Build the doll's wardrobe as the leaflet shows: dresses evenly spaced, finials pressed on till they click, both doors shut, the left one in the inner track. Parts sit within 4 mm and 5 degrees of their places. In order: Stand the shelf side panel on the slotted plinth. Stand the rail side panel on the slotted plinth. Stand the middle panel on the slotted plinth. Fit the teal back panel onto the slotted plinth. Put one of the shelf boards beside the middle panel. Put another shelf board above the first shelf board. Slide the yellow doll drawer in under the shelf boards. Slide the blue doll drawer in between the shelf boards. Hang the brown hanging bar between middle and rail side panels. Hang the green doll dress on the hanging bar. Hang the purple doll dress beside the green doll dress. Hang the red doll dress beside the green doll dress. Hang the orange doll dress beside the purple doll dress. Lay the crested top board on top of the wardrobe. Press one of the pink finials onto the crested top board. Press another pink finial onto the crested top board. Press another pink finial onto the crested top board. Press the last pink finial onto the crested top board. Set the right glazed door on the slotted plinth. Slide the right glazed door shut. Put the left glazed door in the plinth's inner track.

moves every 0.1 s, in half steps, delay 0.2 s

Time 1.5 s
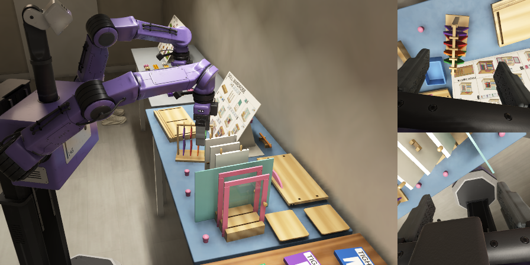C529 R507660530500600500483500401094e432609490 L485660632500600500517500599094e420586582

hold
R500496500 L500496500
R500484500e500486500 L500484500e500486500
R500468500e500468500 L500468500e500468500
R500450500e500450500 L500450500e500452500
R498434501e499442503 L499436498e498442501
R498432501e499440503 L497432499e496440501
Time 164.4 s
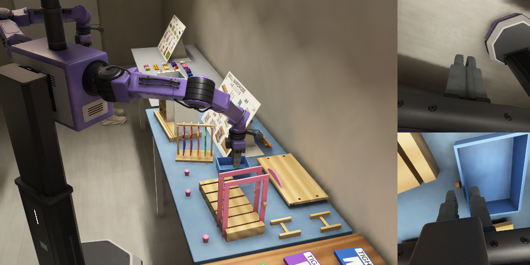C529 R542725585500600500487500599022e503620530 L365657715500600500540500408005e290600676

R498534501
hold
hold
hold
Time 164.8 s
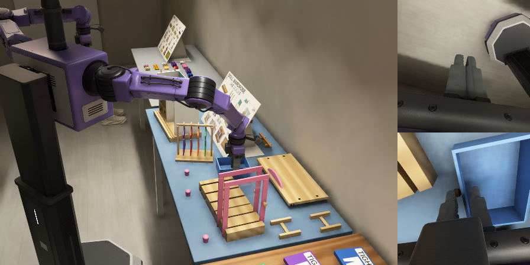C529 R541732585500600500487500599022e504621534 L365657715500600500540500408005e290600676

R500500500
R500500500498500501478
hold
hold
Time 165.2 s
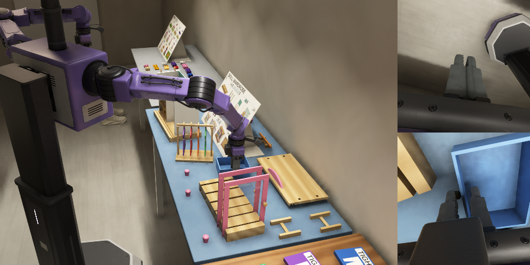C529 R541732585500600500487500599022e504622534 L365657715500600500540500408005e290600676

hold
hold
hold
R500482500
R500462500
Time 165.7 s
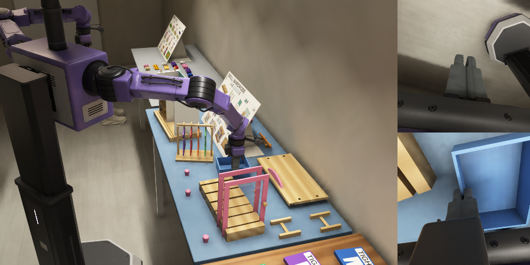C529 R541732585500600500487500599003e504622535 L365657715500600500540500408005e290600676

R500436500
R498416501502502499500
R498390501502504499500
R495370504500508500500
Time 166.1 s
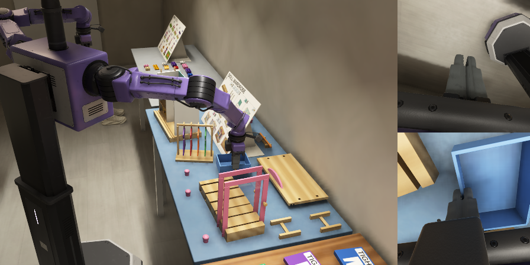C529 R541727585500600500487500599003e503620532 L365657715500600500540500408005e290600676

R489352510500516500500
R478342516498526501500
R464342525500540500500
R451350536498554501500
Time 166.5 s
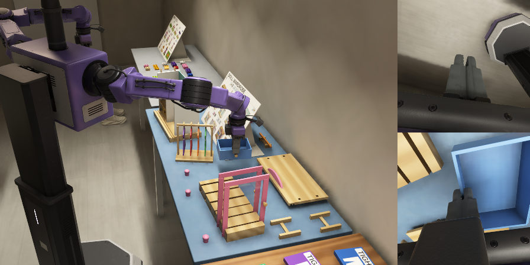C529 R540707586500600500493500600003e500617522 L365657715500600500540500408005e290600676

R436370547500568500500e493490485
R422392556498576501500e502484506
R407416567500582500500
R393434578500584500500
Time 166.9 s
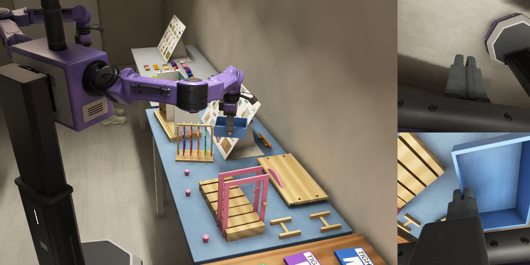C529 R533684591501600500521500598003e498616516 L365657714500600500540500408005e290600676

R379448587500580500500
R369456595501576502500
R362462599501568502500
R361466600501562502500e509422596
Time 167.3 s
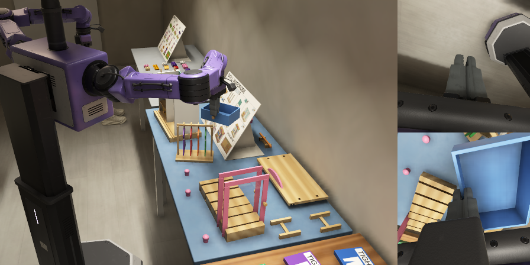C529 R516674603501600500561500579003e499611520 L365657714500600500540500408005e290600676

R359468600501552502500e502420607
R359466600503546501500e493422612
R359464600503538501500e483422620
R360458598503532501500e471424622
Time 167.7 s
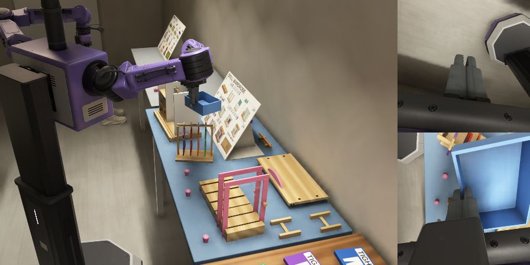C529 R495668618501600499583500556003e501599534 L365657715500600500540500408005e290600676

R366454596501524502500e461428621
R376450588501518502500e454436613
R398456574501512502500e457450591
R424464555501508502500e465464567
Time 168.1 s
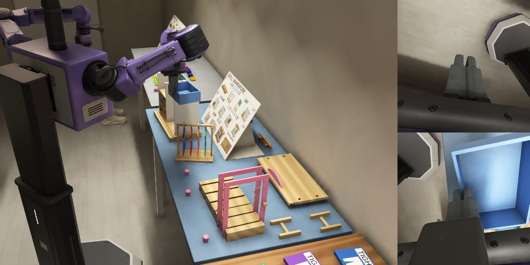C529 R474662632501600499591500541003e497587552 L365657715500600500540500408005e290600676

R453478535e477480539
R476488517e488490521
Re496498508
R498498501502500499500
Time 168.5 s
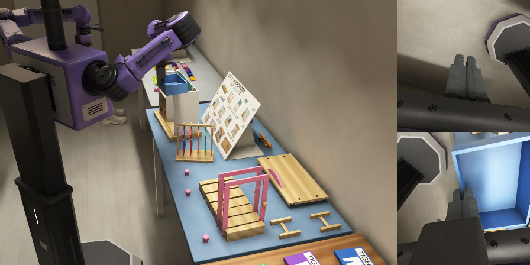C529 R462656641500600499593500536003e491580565 L365657715500600500540500408005e290599676

hold
hold
hold
B501500501
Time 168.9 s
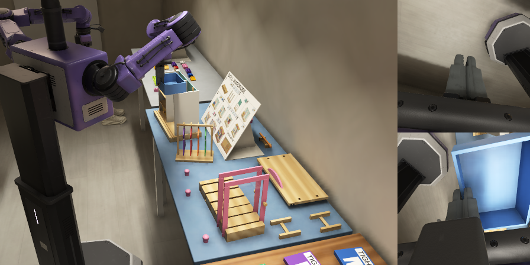C529 R462656641500600500593500536003e490579565 L365657715500600500540500408005e290599676

B507500511
B517500529
R501500504 L501502504 B528501552
R501502510 L501504508 B536503569
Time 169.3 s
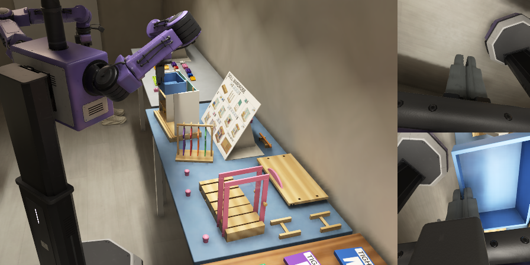C529 R462656642500600500593500537003e491579566 L365656715500600500540500408005e291600677

L497506509 B537503573
B531503562
B520502543
hold
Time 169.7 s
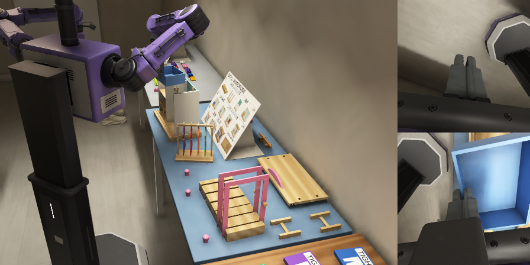C529 R458656668500600499587500550003e497579593 L351657726500600500553500415005e284600675

R501496485502500499500 L502492487
hold
hold
hold
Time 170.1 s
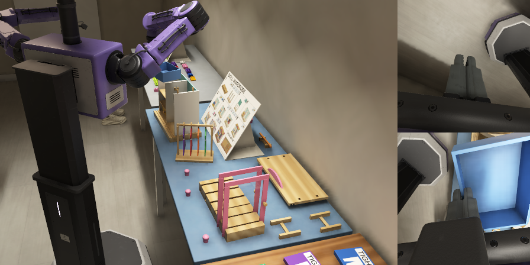C529 R454656674500600500583500555003e498579607 L343657725500600500558500419005e279600672

hold
hold
hold
hold
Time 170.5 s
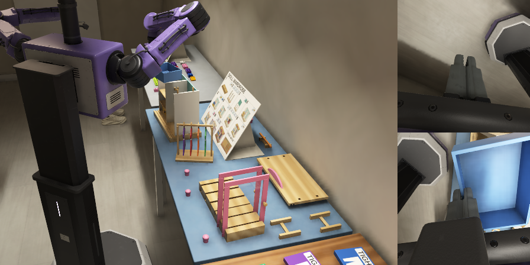C529 R455656675500600499584500555003e498579606 L345657726500600500558500419005e280600672

L502498499
hold
hold
R500498500
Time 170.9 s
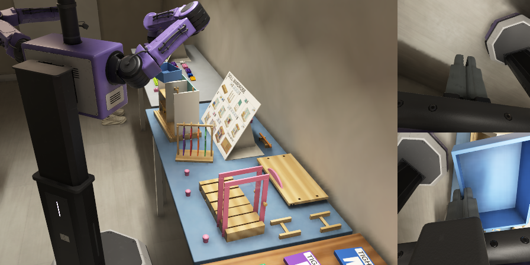C529 R455656674500600500584500555003e498579606 L345657726500600500558500419005e280600672

R499500498 B500500500
R485506501
R468518506500504500500
R436536515500506500500
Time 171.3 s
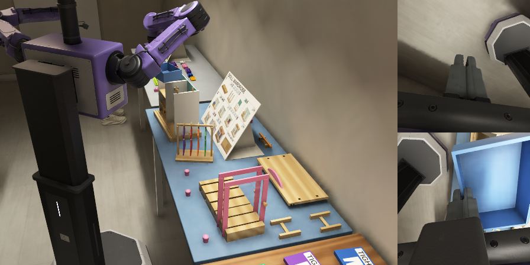C529 R455656674500600500584500555003e498579606 L345657726500600500558500419005e280599672

R405556526500512500500e448502577
R385580541500514500500e431514601
R381600555502518499500e418532614
R394618567503518501500
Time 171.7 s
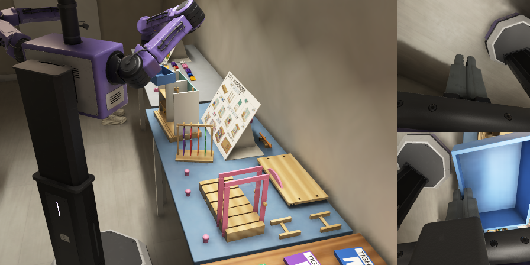C529 R445662677501600499586500552003e494579612 L345657726500600500558500419005e280599672

R414632576503518501500
R436642581503518501500e422588600
R457646584503516501500e431604589
R482640584503516501500e444610572
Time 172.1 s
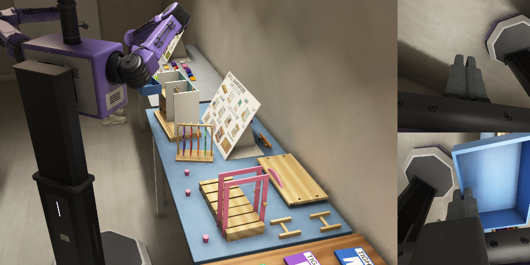C529 R429680686501600499590500543003e481585630 L345657726500600500558500419005e280600672

R505626578502514499500e458606552
R526596563
R539566546504506499500
R536536526
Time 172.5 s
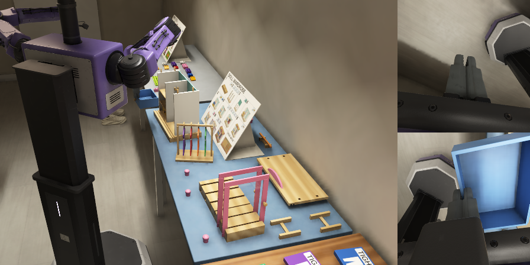C529 R425701699500600499593500536003e471601642 L345657726500600500558500419005e280599672

R525518513
R512506504
hold
hold
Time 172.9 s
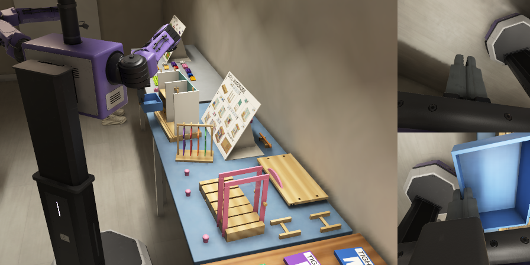C529 R430708704500600500594500534003e470609644 L345657726500600500558500419005e280600672

R503500503
R508500506498500501500
R518500509
R527500512
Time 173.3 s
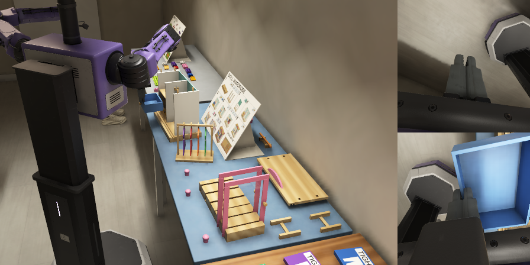C529 R430708704501600500594499534003e470609644 L345657726500600500558500419005e280600672

R537500515
R541500516
R545500514
R545498514
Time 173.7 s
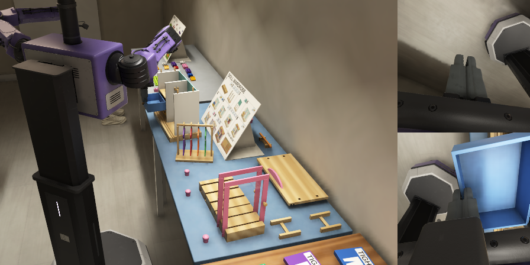C529 R434708706500600499594500534003e471610644 L345657726500600500558500419005e280600672

R547500514
R545498514
R543500515
R541500514
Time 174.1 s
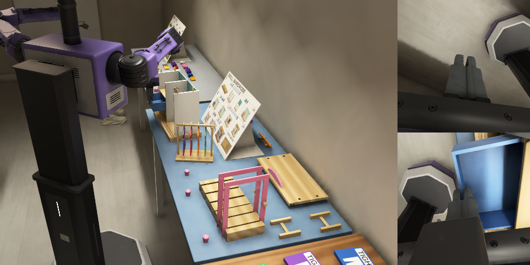C529 R441708708500600499594500534003e473611643 L345657726500600500558500419005e280600672

R528502509
R516504505
hold
hold
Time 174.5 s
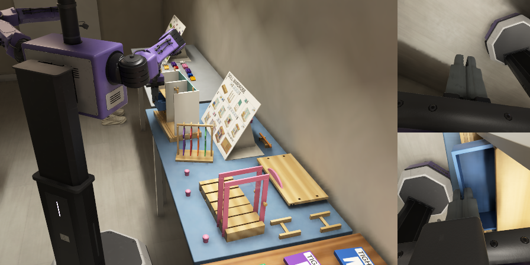C529 R447708710500600499594500534003e475613643 L345657726500600500558500419005e280600672

hold
R499502498500500500511
hold
hold
R500500500
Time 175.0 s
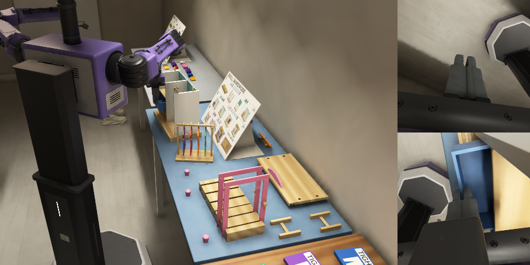C529 R448709711500600500594500534013e475613643 L345657726500600500558500419005e280600672

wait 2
R500482500e509496495
R497466499e509486495
R488458496
R476464491
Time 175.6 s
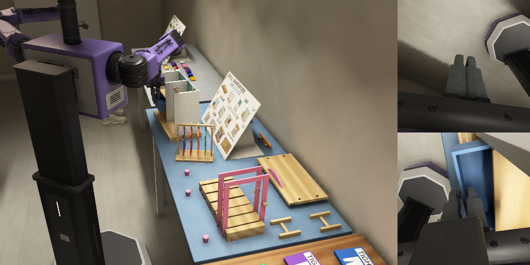C529 R448709711500600499594500534014e475613643 L345657726500600500558500419005e280600672

R461476486501500496500
R452492482503500491493
R459508486508500478500
R472522491513500464500
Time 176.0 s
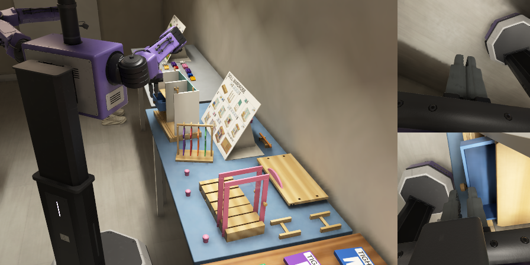C529 R445703709501600500594500534014e476609642 L345657726500600500558500419005e280600672

R486532496518500447500
R492540496522500434500e380492532
R496540499524500427500e377516529
R496538499526500426500e384542524
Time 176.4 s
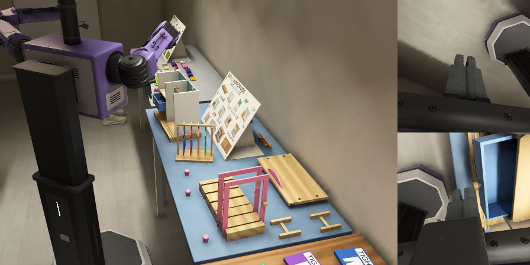C529 R439705708516599505593483533005e467605645 L345657726500600500558500419005e280600672

R496532501523498437500e415554516
R501524504519498451500e439558512
R515514506513498468500e479548507
R529508511508500480500e513540502
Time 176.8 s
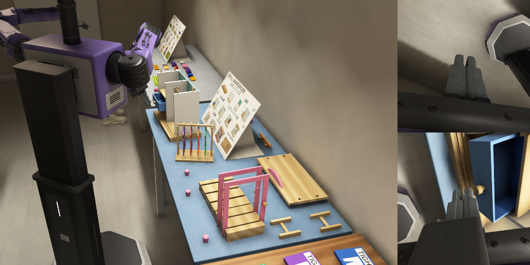C529 R439712707551584517579446529005e449609648 L345657726500600500558500419005e280600672

R542502513e540530499
R549502515e554528497
R552502516e553522495
R552502516e547518495
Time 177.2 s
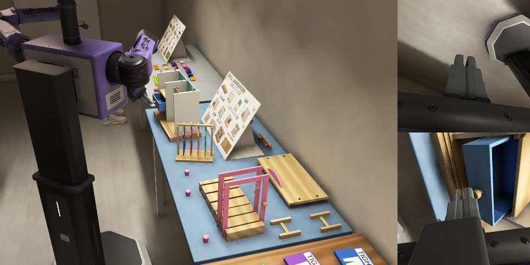C529 R442713709563575522570434525005e448616649 L345657726500600500558500419005e280600672

R550500517e538510494
R543500515
R531500511
hold
